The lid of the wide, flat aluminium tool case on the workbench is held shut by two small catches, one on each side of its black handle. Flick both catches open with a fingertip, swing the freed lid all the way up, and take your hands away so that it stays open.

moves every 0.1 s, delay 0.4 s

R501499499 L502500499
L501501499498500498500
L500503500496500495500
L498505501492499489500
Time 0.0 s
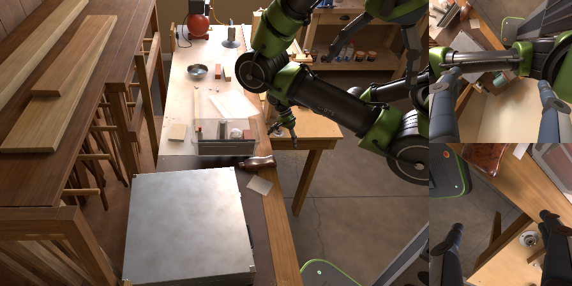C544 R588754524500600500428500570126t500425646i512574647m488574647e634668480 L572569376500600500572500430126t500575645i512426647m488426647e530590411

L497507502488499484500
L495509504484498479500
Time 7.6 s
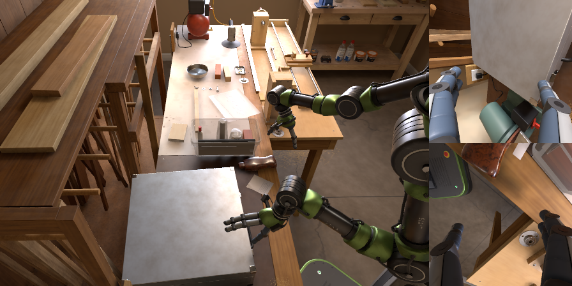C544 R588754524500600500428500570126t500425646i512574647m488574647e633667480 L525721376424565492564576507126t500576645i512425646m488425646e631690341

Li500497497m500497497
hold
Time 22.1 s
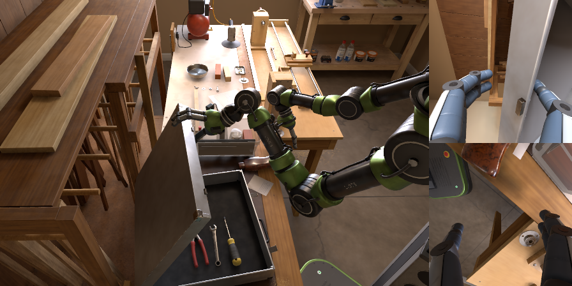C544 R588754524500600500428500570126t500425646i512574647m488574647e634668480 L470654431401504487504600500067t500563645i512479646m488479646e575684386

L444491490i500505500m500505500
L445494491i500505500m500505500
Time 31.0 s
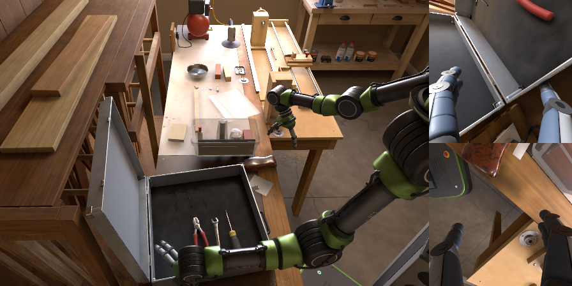C544 R588754524500600500428500570126t500425646i512574647m488574647e634667480 L465746363449566556543575451126t500576645i512426647m488426647e572689350

hold
L507489496
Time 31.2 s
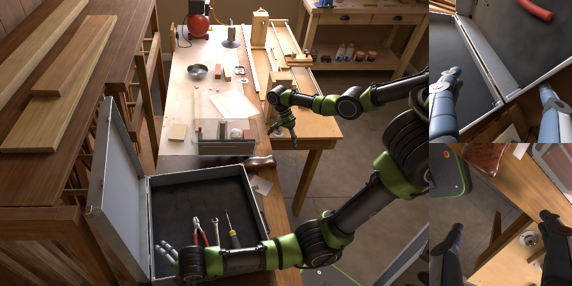C544 R588754524500600500428500570126t500425646i512574647m488574647e634667480 L465746363449565556544576451126t500575645i512426647m488426647e572689350

L514478491
L523463492501497501500
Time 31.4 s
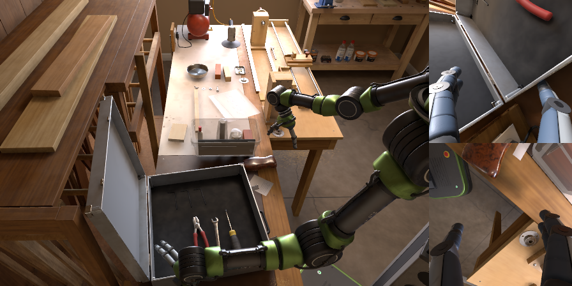C544 R588754524500600500428500570126t500425646i512574647m488574647e634667480 L465746363449565556543576452126t500574646i512426647m488426647e572689350

L531453499501493500500t500497501
L542457512500489500500t500505499
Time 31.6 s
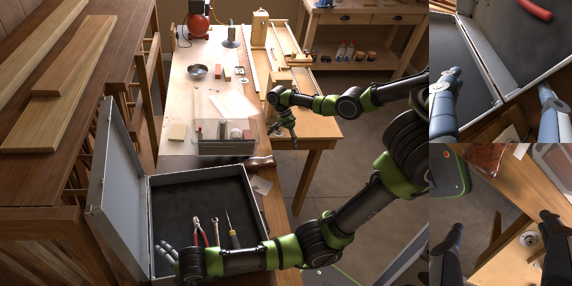C544 R588754524500600500428500570126t500425646i512574647m488574647e634667480 L465746363449565556544576452126t500574646i512426647m488426647e572689350

L551468523500487500500t500507497
R502499500 L559481532500486500500t500507497
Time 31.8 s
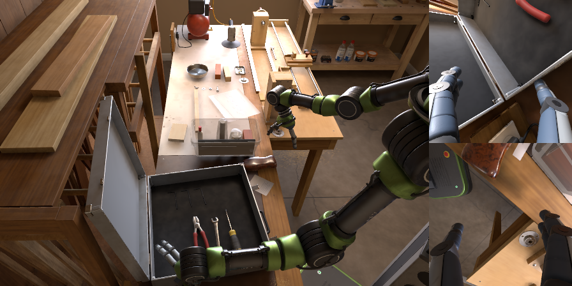C544 R588754524500600500428500570126t500425646i512574647m488574647e634667480 L467743361449565556543576452125t500569648i512426647m488426647e574690350

L563490537500485500500
L564494538500484500500
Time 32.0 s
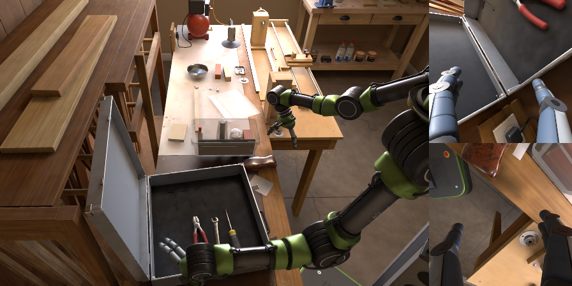C544 R588754524500600500428500570126t500425646i512574647m488574647e634668480 L471736361446564555545577454124t500567649i512426647m488426647e578691350

L564496538500484500500
L564496538500485500500
